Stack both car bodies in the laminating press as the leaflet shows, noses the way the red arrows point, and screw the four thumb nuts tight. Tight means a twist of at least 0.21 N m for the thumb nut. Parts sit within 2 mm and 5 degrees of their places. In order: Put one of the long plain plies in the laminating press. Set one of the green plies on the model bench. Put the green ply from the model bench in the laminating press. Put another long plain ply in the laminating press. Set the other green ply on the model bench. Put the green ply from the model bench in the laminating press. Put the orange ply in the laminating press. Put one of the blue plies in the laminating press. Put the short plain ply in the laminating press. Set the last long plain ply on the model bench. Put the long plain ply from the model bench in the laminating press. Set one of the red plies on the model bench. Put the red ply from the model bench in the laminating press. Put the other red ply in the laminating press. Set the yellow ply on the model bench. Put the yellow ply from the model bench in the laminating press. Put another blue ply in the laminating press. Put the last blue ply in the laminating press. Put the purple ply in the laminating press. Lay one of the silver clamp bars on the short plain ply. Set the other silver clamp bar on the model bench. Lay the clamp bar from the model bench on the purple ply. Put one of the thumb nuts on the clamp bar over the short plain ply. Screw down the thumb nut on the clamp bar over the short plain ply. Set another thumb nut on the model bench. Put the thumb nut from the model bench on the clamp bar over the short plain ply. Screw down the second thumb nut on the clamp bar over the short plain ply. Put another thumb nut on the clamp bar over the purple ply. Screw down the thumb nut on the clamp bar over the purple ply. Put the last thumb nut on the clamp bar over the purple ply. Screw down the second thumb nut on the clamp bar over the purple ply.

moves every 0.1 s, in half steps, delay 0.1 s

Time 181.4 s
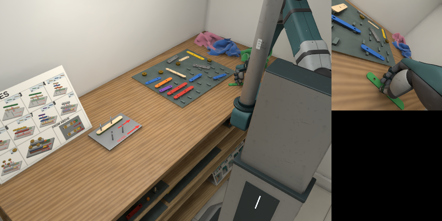C540 R607728587502600503484498599005t515535624i523554625m506556624e620595524

R500456500
R495436497
R470436487500494500500
R439450478500486500500
R415470469500480500500
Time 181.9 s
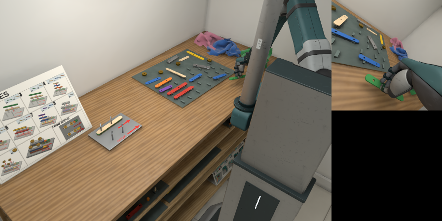C540 R604716585502600503481497598001t515538623i523554625m506554623e619586518

R401484466500478500500
R395492464500478500500
R394494462500478502500
R392494462500478502500
R390494459500476500500
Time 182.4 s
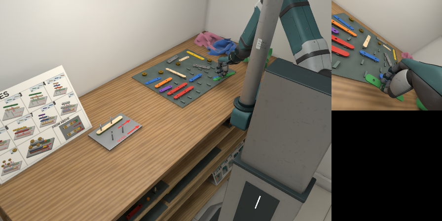C540 R575712576501600504460497592001t515538623i523554625m506554623e605582511

R390494459500476500500
R392494460500478500500
R392494462500478502500
R392494460500480502500
R392494460500480502500
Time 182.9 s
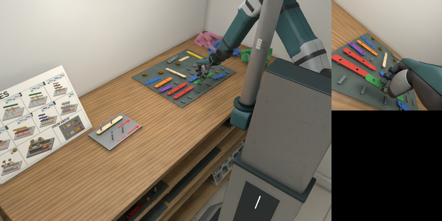C540 R548710567500600504442497582001t515538623i523554625m506554623e593583505

R394494460500480500500
R392492460500480500500
R392494460500480500500
R392494460500480500500
R394492460500482502500
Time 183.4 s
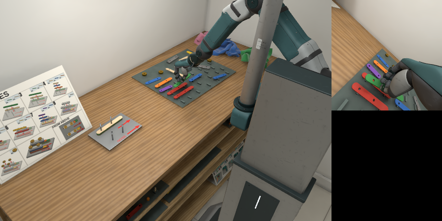C540 R520709558500600503428498569001t515538623i523554625m506554623e581587500

R398492461500484502500
R406494463500484502500
R421496468500488500500
R440496476500490502500
R466496486
